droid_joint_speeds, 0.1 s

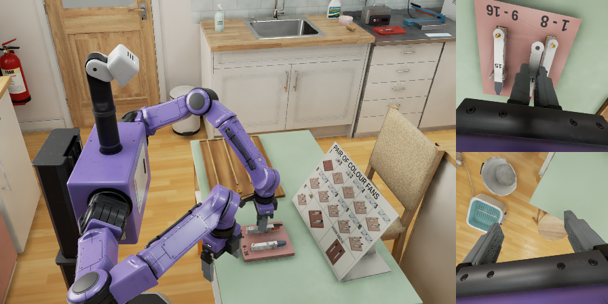R joints 152 78 48 125 -27 -123 129, 383 -317 1052, 0 0 -100, 68 73 0, 94. L joints 123 -6 35 79 -16 -62 72, 529 8 873, -1 0 -100, -15 99 1, 13. Torso joints 716. Base. Camera 372 -1056 1910, 3 83 -56, 100 -3 1

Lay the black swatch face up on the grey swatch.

[0.00, 0.00, 0.00, 0.00, 0.00, 0.00, 0.01, 0.00, -0.16, -0.22, 0.04, -0.33, 0.07, -0.13, 0.09, 1.00, 0.000, 0.000, 0.000, 0.00]
